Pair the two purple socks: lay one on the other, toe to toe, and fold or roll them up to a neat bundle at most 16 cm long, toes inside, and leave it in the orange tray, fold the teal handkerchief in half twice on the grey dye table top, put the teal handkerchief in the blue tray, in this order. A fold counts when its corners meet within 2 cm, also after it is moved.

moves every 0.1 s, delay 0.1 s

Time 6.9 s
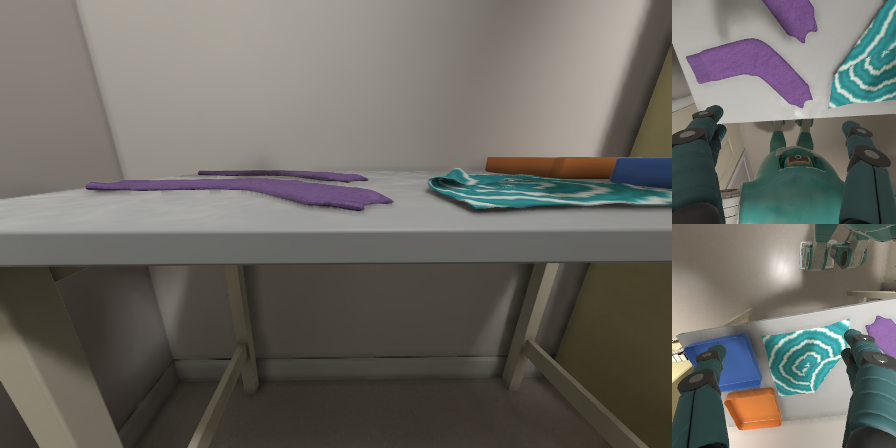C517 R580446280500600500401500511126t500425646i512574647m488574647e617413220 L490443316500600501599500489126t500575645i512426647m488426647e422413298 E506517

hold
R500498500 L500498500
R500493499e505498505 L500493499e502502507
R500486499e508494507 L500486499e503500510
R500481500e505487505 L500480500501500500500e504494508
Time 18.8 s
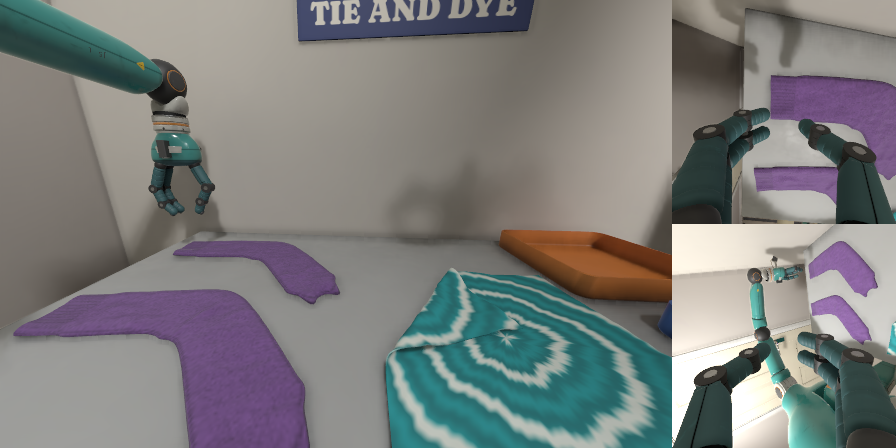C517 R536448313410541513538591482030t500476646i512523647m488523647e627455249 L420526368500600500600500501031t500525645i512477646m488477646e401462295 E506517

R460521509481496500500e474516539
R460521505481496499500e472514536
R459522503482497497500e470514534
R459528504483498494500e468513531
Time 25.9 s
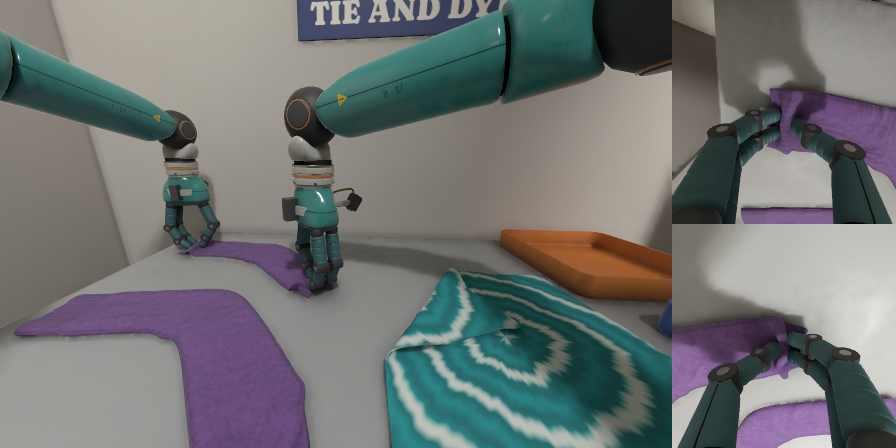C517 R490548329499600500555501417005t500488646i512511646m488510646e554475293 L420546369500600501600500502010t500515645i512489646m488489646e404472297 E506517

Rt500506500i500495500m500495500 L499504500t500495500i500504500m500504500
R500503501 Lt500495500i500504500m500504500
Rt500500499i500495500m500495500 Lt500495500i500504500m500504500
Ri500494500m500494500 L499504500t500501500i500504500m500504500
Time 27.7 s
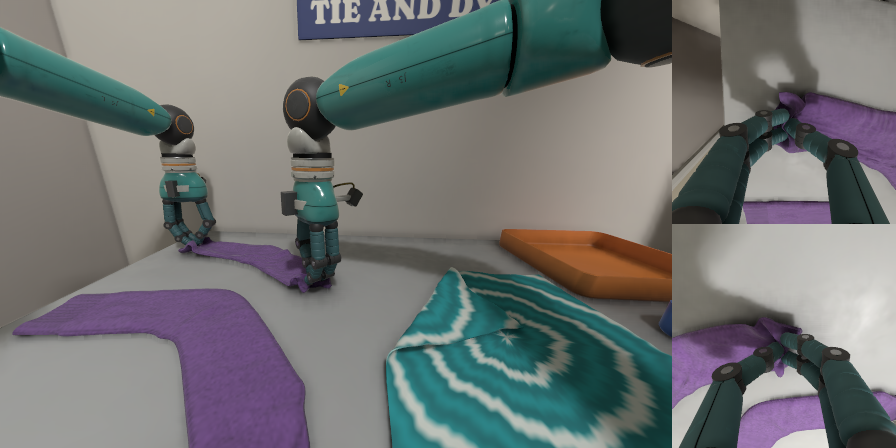C517 R491544327499600500555500416000t500491646i512504646m488503646e556473292 L421543367499600500600501501000t500510645i512497646m488498646e402470296 E506517

R497468478 L497471475
R497475472 L497477467
R496485467 L496486460
R495491462 L495491456499499499500m500511495
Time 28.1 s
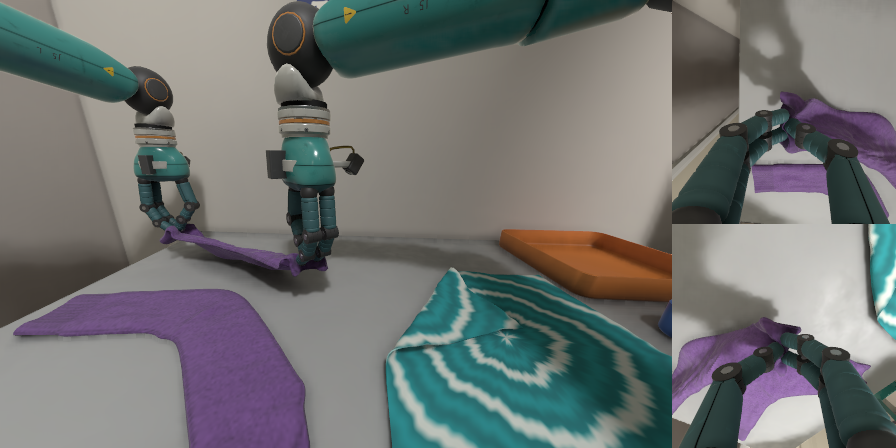C517 R489532318499600501555501416000t500491646i512504646m488503646e559466293 L419532355499600501600501502000t500510645i512497646m488498646e390462288 E506517

R495497460499499500500 L495497453
R495500461499498500500 L495500453499498500500
R495506462499497499500 L496506454499497500500
R495510463499496499500 L495510456499496499500
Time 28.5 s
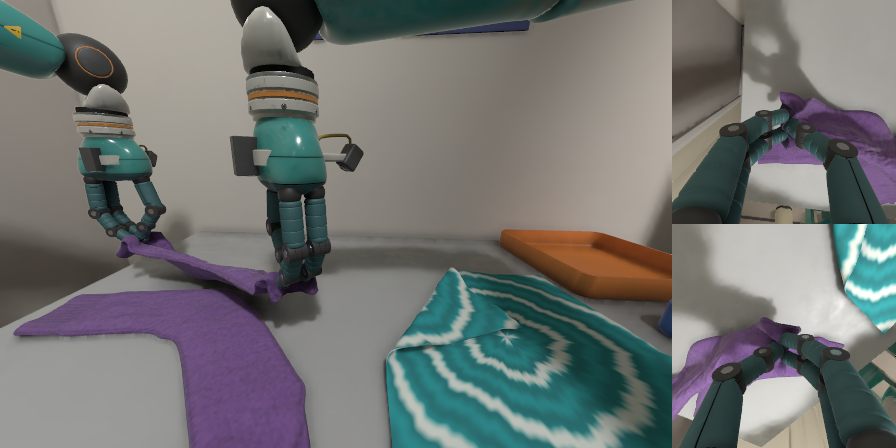C517 R487531301499600500557501418000t500491646i512504646m488503646e561463293 L416530335499600501600501504000t500510645i512497646m488498646e377456275 E506517

R495515466 L495514462499497499500
R495518472499498500500 L495516468499498500500
R495522478 L495519476499499500500e493498487
R494524483 L495520482e496499492
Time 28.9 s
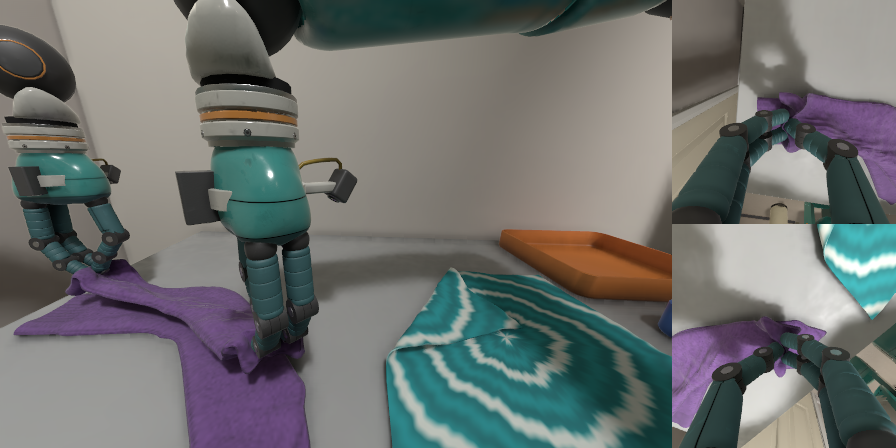C517 R485537287500600499560499420000t500491646i512504646m488503646e559466293 L414537319500600500600500508000t500509645i512497646m488498646e370455264 E506517

R495523488 L495519488
R497520491 L496519491
R498513495 L498513495
R499509497 L500509497
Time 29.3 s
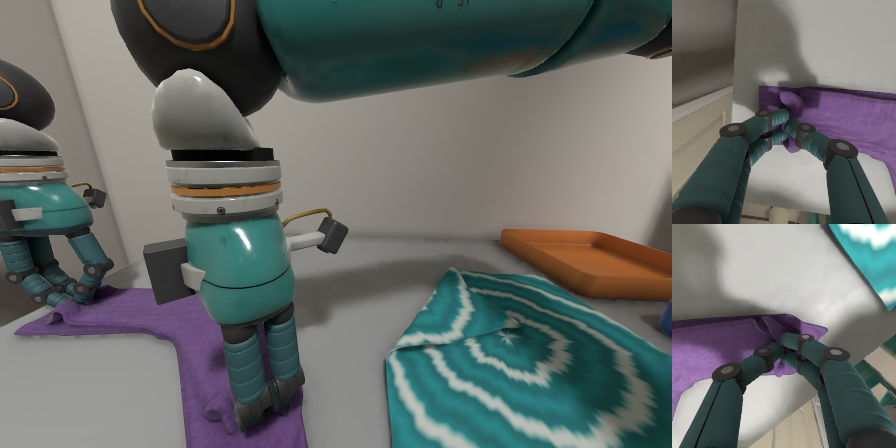C517 R483546281500600499559499420000t500491646i512504646m488503646e556472292 L413544314500600500600500508000t500509645i512497646m488498646e369455262 E506517

R500505499
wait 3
L499502500
R500503500m500489494 L499503500i500511495
Rt500511494i500494496m500494496 Lt500490495i500505497m500505497
Rt500500498i500504499m500504499 Lt500500498i500495499m500494499
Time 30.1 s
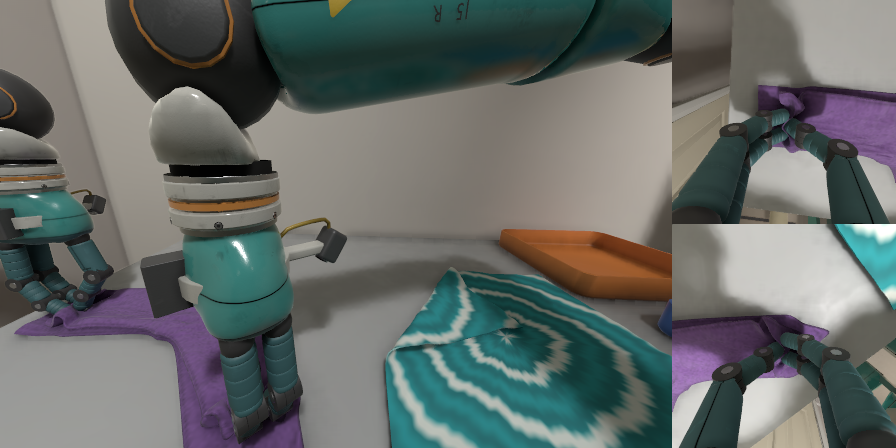C517 R483547281500600500559500420000t500492646i512504646m488504646e556473292 L413546314500600500600500508000t500509645i512497646m488498646e369456262 E506517

Rt500492500i500511501m500511501 Lt500507500i500488500m500487500
Rt500491501i500512501m500512501 Lt500508501i500487501m500487501
Rt500490502i500512502m500510501 Lt500509502i500487502m500488502
Rt500490502i500510502 Lt500508502i500489502m500491502
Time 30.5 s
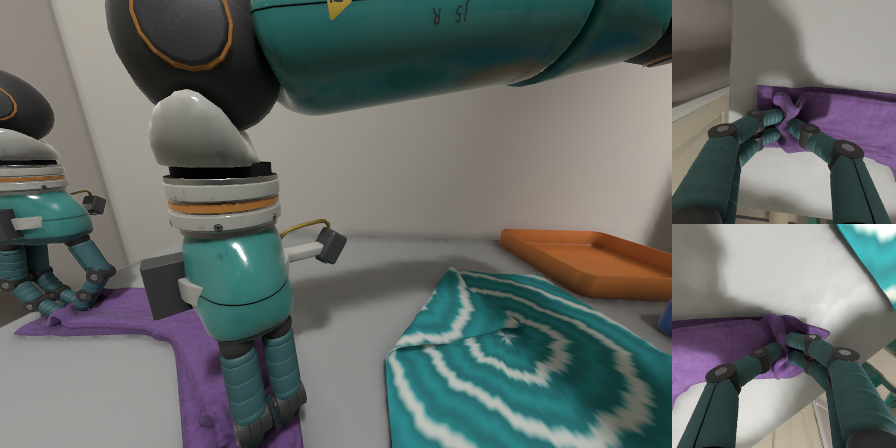C517 R483547281500600499559500420008t500488644i512512645m488513646e556473292 L413546314500600500600500508008t500513644i512489645m488487645e369456262 E506517

Rt500491502i500508502 L500502500t500507502i500491502m500493502
Rt500488501i500511501m500506500 Lt500511502i500488502m500490501
Rt500488501i500512501m500504500 Lt500511502i500489502
Rt500489501i500512501 Lt500511501i500490501m500492500
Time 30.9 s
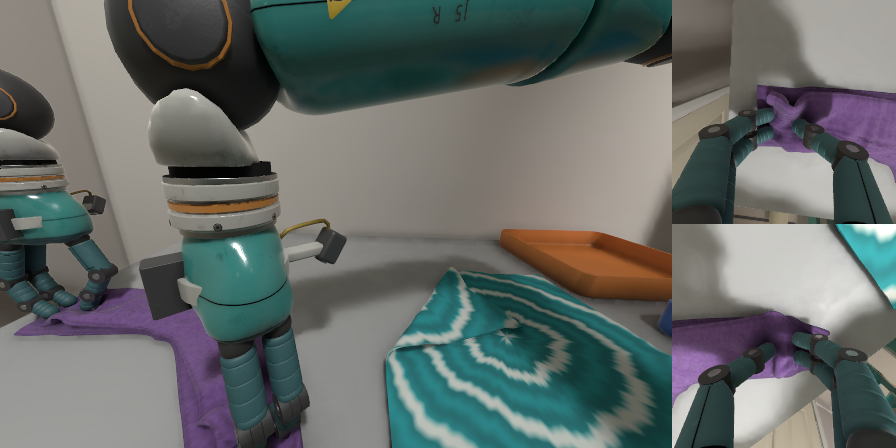C517 R483547281500600499560500420022t500480645i512518646m488519646e556473292 L413546314500600500600500508022t500519645i512480646m488480647e369456262 E506517

Rt500491502 Lt500509501
Rt500500501i500501501m500498500 Lt500504500i500497500
Rt500508498i500493499m500493498 Lt500494499i500505499m500504499
Rt500514496i500489498m500489497 Lt500487497i500512498m500510498
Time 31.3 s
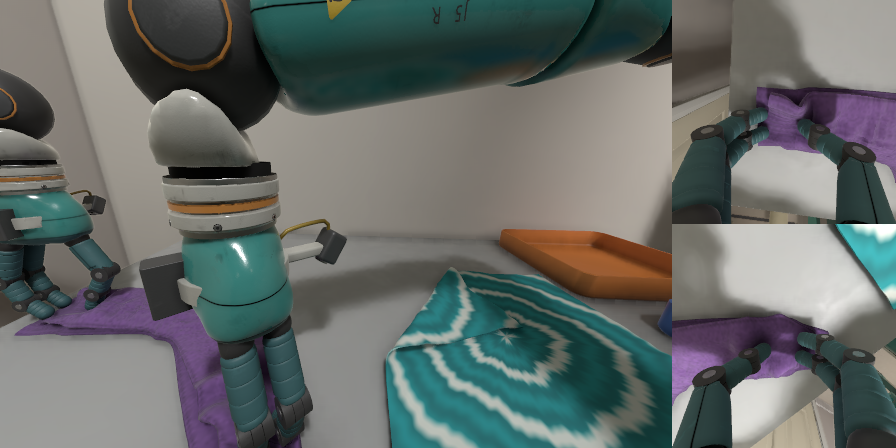C517 R483547281500600499560499420026t500478645i512522646m488519646e556473292 L413546314500600500600500508031t500524645i512474647m488476646e369456262 E506517

Rt500513495i500489497m500490496 Lt500483495i500515496m500513497
Rt500508497i500493498m500494498
Rt500499500i500500501m500501500 Lt500497499i500502499m500502500
Rt500490504i500509503m500510503 Lt500510503i500493502m500493502
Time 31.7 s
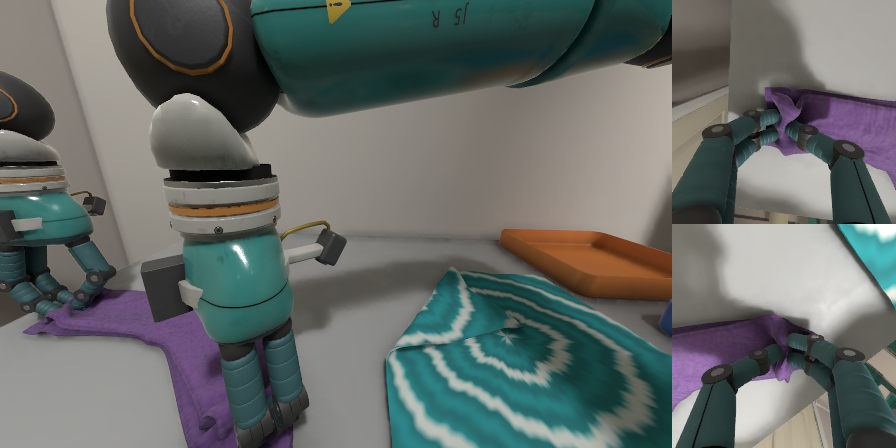C517 R483547281500600499560499420004t500490641i512511643m488510643e556473292 L413546313500600500600500508004t500509641i512488643m488487644e369456262 E506517

Rt500485505i500513503m500514503 Lt500517504i500488503m500489503
Rt500486504i500513503m500512503 Lt500516504i500489503m500489503
Rt500488503i500511502 Lt500513503m500490502
Rt500490502i500510502 Lt500510502m500492501
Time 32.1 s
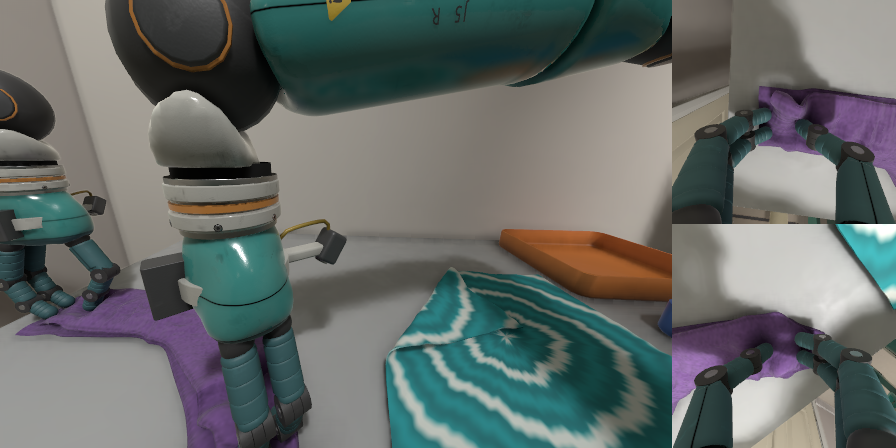C517 R483547281500600499560499420026t500478644i512521646m488522647e556473292 L413546314500600500600500508027t500522644i512477646m488479646e369456262 E506517

Rt500491502m500502500 Lt500509501i500497500m500492501
Rt500489501i500510501m500504499 Lt500510501i500495500m500491501
R501499500i500511501m500505499 L500499500i500495500
R501496500t500488501i500512501m500505500 L500496500t500512501i500492500m500489501
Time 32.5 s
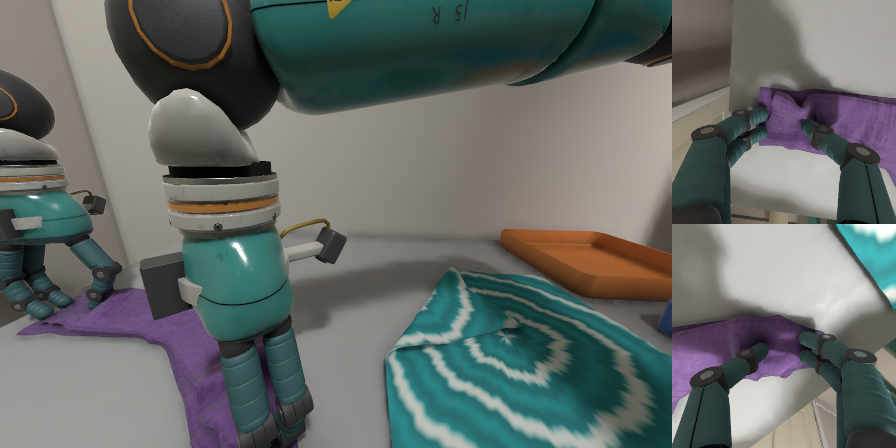C517 R483547281500600499560499420036t500472645i512526646m488525646e556473292 L413546314500600500600500508038t500529645i512474646m488473646e369456262 E506517

R500494501t500487500i500512500m500507500 L500493500t500510501i500494500m500493500
R499492500t500493500i500503500 L500491500t500504500i500497500m500500499
R499489500t500501500i500498500 L501488500t500496500i500501500m500503500
R500485500t500506500i500496500 L502485501t500494499i500501500m500503500
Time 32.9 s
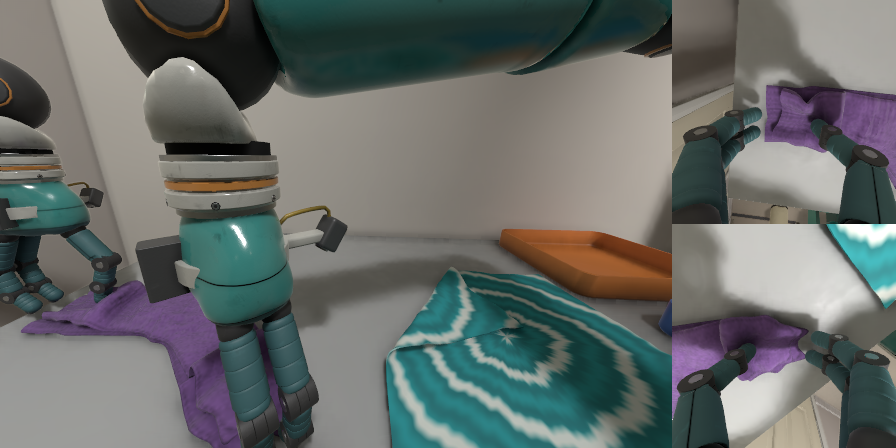C517 R483544281500600499559499420058t500460646i512537647m488532646e556472292 L413543313500600500600500508054t500538646i512468646m488466647e368455261 E506517

R500482500e500485500 L504484501m500502500
R500482500 L505485501t500497500
R500487501i500499500 L503489500
R500492501 L502493500
